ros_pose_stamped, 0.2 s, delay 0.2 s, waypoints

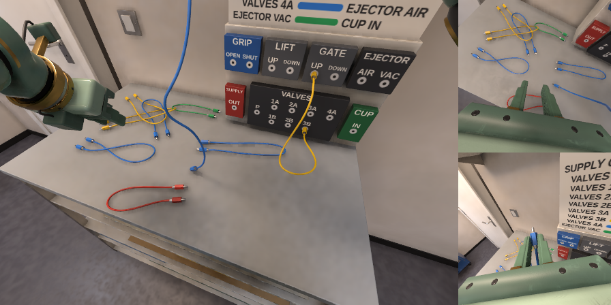R 590 60 1339, 90 23 -38, 25 -97 0, 14. L 501 240 1055, 58 -5 -81, -10 -100 0, 28. Base. Head 0 46. Camera 184 0 1285, 69 0 -72, 0 -100 0
right_pose: {position: {x: 0.5898, y: 0.0599, z: 1.3394}, orientation: {x: -0.824, y: -0.103, z: -0.553, w: 0.071}}
right_gripper: {position: 0.0135}
left_pose: {position: {x: 0.5012, y: 0.2404, z: 1.0546}, orientation: {x: 0.951, y: -0.047, z: 0.305, w: 0.014}}
left_gripper: {position: 0.0285}
base: {forward: 0.0000, left: 0.0000, turn_left: 0.000}
head: {pan: 0.000, tilt: 0.803}

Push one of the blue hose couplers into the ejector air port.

right_pose: {position: {x: 0.5982, y: 0.0546, z: 1.3952}, orientation: {x: -0.810, y: 0.001, z: -0.587, w: 0.000}}
right_gripper: {position: 0.0000}
left_pose: {position: {x: 0.5016, y: 0.2393, z: 1.0552}, orientation: {x: 0.952, y: -0.042, z: 0.303, w: 0.012}}
base: {forward: -0.0003, left: 0.0001, turn_left: 0.001}
head: {pan: 0.000, tilt: 0.786}
